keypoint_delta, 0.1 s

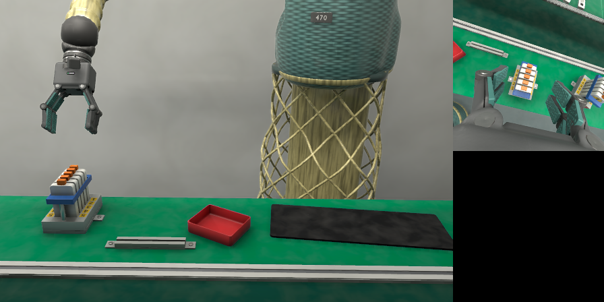R -354 294 877, -1 82 -58, -100 -1 1, 83. Base. Camera 1257, 0 37 93, 100 0 0

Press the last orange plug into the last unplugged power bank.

R498469512531500502474502503 B500500500
